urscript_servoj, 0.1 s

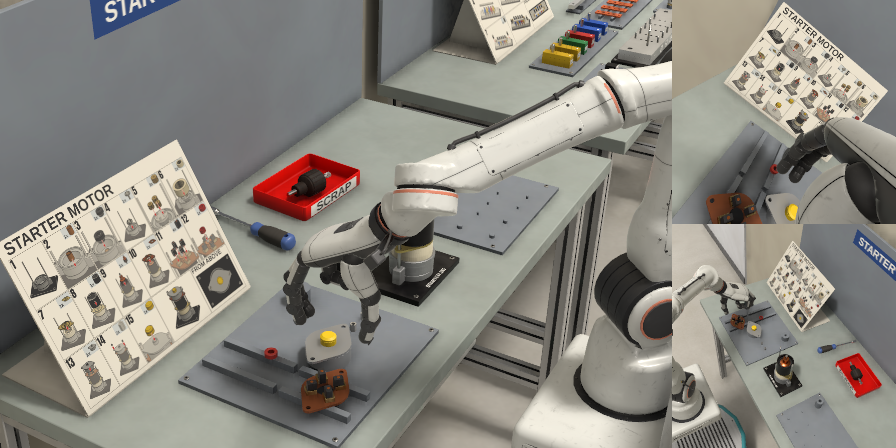R joints -47 -11 122 -52 57 51, 445 285 151, 0 -1 -100, 100 -1 0, 88, tips 21 12 176, 34 121 178, 9 121 178, -14 57 94, -30 55 85. Torso joints 437. Base. Camera -232 1410 1109, 44 -74 -51, -86 -52 0
servoj([-0.8143, -0.1972, 2.1309, -0.9014, 0.9902, 0.8974])
rq_move(91)
set_thumb([0.021, 0.012, 0.176])
set_index([0.034, 0.121, 0.178])
set_middle([0.009, 0.121, 0.178])
set_ring([-0.014, 0.057, 0.094])
set_little([-0.030, 0.055, 0.085])
set_torso([0.437])
set_base([0.000, 0.000, 0.0000])

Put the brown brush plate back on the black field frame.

servoj([-0.8223, -0.1453, 2.2071, -0.9394, 0.8651, 1.0557])
set_thumb([0.021, 0.013, 0.176])
set_little([-0.030, 0.056, 0.085])
set_base([0.000, 0.000, 0.0003])
